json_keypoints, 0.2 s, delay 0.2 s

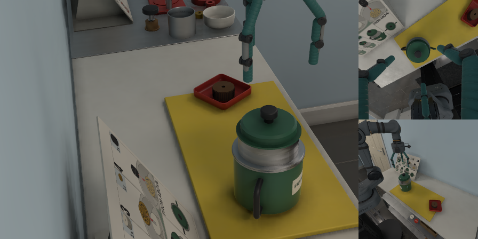R 439 23 310, 1 -1 -100, 43 -90 1, 128. Base. Camera 513 933 815, 8 -82 -56, -100 -6 -6
{"arm": {"points": [437.5, 23.3, 430.2, 406.6, 89.5, 309.6, 470.5, -44.1, 310.8]}, "base": [0.0, 0.0, 0.000]}

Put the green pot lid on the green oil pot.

{"done": true}
